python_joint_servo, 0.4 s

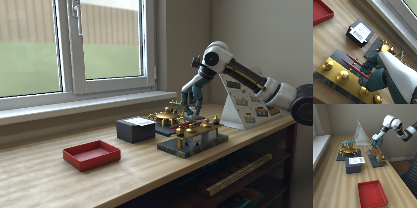R joints 30 21 96 9 -95 23, 539 -379 129, -10 6 -99, 90 -41 -12, 14, tips 15 32 125, 23 61 125, 6 62 125, -10 40 66, -22 39 60. Torso joints 318. Base. Camera 384 495 317, 32 -93 -18, -95 -32 -2
arm.servo_j([0.525, 0.362, 1.679, 0.157, -1.652, 0.399])
arm.gripper.move(0.014)
arm.move_thumb(0.015, 0.032, 0.125)
arm.move_index(0.023, 0.061, 0.125)
arm.move_middle(0.006, 0.062, 0.125)
arm.move_ring(-0.010, 0.040, 0.066)
arm.move_little(-0.022, 0.039, 0.060)
torso.move(0.318)
base.move(0.000, 0.000, 0.000)

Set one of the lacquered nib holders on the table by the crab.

arm.servo_j([0.704, 0.349, 1.340, 0.102, -1.511, 0.373])
arm.move_index(0.024, 0.061, 0.126)
arm.move_middle(0.006, 0.061, 0.126)
arm.move_little(-0.020, 0.039, 0.059)
